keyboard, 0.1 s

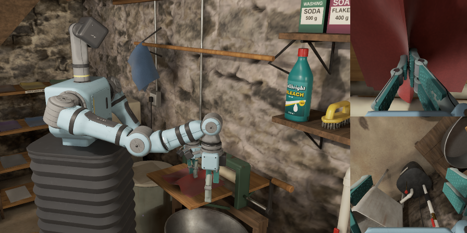R 113 535 966, 0 100 0, 20 0 98, 120. L 88 689 1411, 6 100 -1, -55 4 84, 2. Camera 1662, 0 28 96, 100 0 0

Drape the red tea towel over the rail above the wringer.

L> d1 r5 k1 l1 x2
